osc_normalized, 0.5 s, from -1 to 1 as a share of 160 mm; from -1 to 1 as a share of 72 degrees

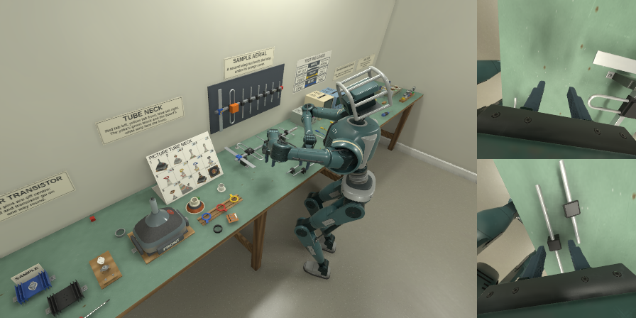R 256 -42 52, 0 0 -100, 90 -44 0, 44. L 442 117 125, 1 -1 -100, 93 -38 1, 44. Base. Camera 63 1354 1113, 35 -72 -60, -90 -44 1

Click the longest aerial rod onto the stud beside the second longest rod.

[-0.021, 0.009, -0.145, -0.006, -0.003, 0.007, 0.20, 0.000, 0.000, 0.000, 0.000, 0.000, 0.000, 0.19, 0.000, 0.000, 0.000]
